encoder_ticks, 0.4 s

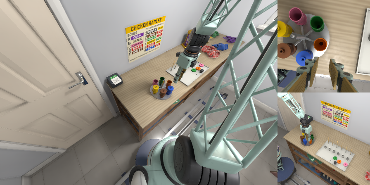R joints 17 27 128 1 25 -52, 577 -162 158, 0 1 -100, 57 -82 -1, 32. Torso joints 166. Base. Camera 53 205 736, 58 -4 -81, -7 -100 0
2238,2353,3510,2060,2331,1454,32,166,0,0,2048

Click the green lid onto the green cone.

2293,2415,3391,2047,2385,1411,32,166,0,0,2048
